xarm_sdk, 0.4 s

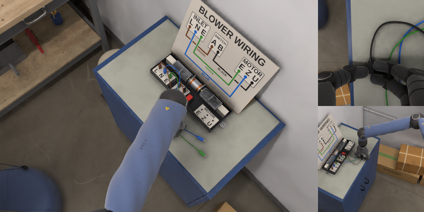R 810 -564 5, 0 0 -100, 98 -19 0, 4, tips 0 -16 158, 15 13 160, -15 9 160. Base. Camera 536 -736 1184, 28 23 -93, 64 -77 0
arm.set_servo_cartesian([810.4, -563.6, 4.9, 179.9, 0.2, 79.3])
arm.set_gripper_position(25)
arm.move_thumb(0.0, -15.9, 158.3)
arm.move_index(15.2, 13.2, 160.0)
arm.move_middle(-15.2, 8.9, 160.2)
base.move(0.0, 0.0, 0.0)

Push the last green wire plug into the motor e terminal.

arm.set_servo_cartesian([810.1, -563.9, 4.0, 180.0, 0.2, 79.2])
arm.set_gripper_position(50)
arm.move_thumb(0.0, -18.9, 158.4)
arm.move_index(15.2, 16.4, 160.1)
arm.move_middle(-15.2, 12.1, 160.2)
